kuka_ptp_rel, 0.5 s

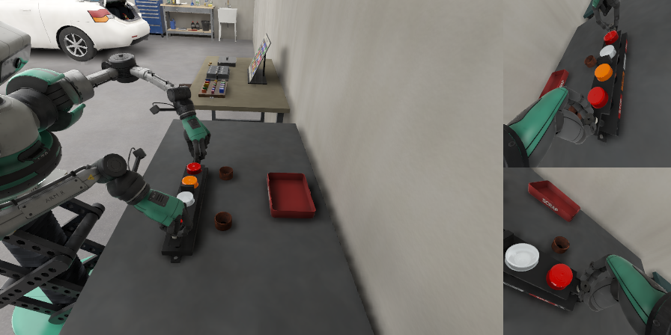R joints 112 58 -100 120 60 -73 72, 529 -173 84, 1 0 -100, 100 -7 1, 16, tips 15 31 124, 24 62 125, 6 62 124, -10 43 56, -22 42 51. L joints 119 62 -108 108 102 -49 -9, 529 172 84, 0 0 -100, -63 77 0, 16, tips 16 -31 124, 24 -62 125, 5 -61 125, -10 -43 56, -22 -42 51. Torso joints 197. Base. Camera 690 -605 596, 5 81 -58, 100 -2 5

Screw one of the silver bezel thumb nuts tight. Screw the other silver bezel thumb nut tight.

R: PTP_REL {A1 -0.72, A2 -10.49, A3 0.02, A4 -4.75, A5 -0.68, A6 -19.71, A7 29.39}
R: GRIP(0.7)
R: SET_thumb({thumb_x -0.1, thumb_y -0.6, thumb_z 0.3})
R: SET_index({index_x -0.3, index_y -0.5, index_z 0.2})
R: SET_middle({middle_x -0.3, middle_y 0.8, middle_z 0.9})
R: SET_ring({ring_x 0.2, ring_y 0.9, ring_z 0.0})
L: PTP_REL {A1 -13.14, A2 -5.77, A3 14.07, A4 -14.21, A5 17.37, A6 -15.15, A7 -40.40}
L: GRIP(0.8)
L: SET_thumb({thumb_x -0.5, thumb_y 4.0, thumb_z 2.0})
L: SET_index({index_x 0.0, index_y -1.9, index_z 1.0})
L: SET_middle({middle_x 0.0, middle_y -2.1, middle_z 1.0})
SET_torso({t1 2.5})
